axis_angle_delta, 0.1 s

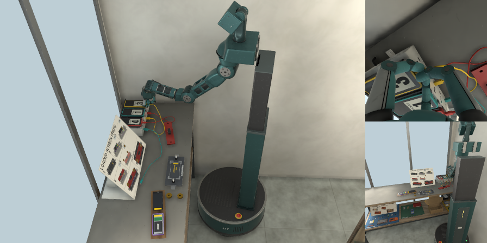R 629 -120 71, 3 -8 -100, -68 73 -8, 12, tips 0 -13 137, -12 -7 124, -13 8 136. Base. Camera -140 1567 1646, 22 -69 -69, -96 -26 -5

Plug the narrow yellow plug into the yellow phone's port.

position: -0.2 -0.1 0.1; rotation: -0.53 0.40 -0.75 0.2; gripper: 1.2; thumb: 0.0 -0.6 -0.1; index: 0.9 0.5 0.3; middle: -0.5 0.3 -0.1
base: 0.0 0.0 0.0
